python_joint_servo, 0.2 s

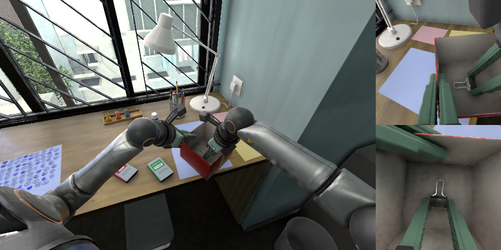R joints 76 -13 -81 58 -109 71 -6, 477 192 85, 15 35 -93, 96 -27 5, 30. L joints 7 39 -5 133 -150 78 15, 481 263 141, 77 -12 -62, -23 -97 -10, 3. Torso joints 277. Camera 112 45 556, 64 41 -65, 53 -85 0
right.servo_j([1.326, -0.224, -1.412, 1.014, -1.903, 1.233, -0.099])
right.gripper.move(0.030)
left.servo_j([0.130, 0.678, -0.083, 2.313, -2.625, 1.358, 0.254])
left.gripper.move(0.003)
torso.move(0.277)

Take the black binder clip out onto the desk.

right.servo_j([1.333, -0.218, -1.408, 1.027, -1.900, 1.241, -0.093])
right.gripper.move(0.000)
left.servo_j([0.129, 0.678, -0.082, 2.313, -2.625, 1.358, 0.255])
left.gripper.move(0.005)
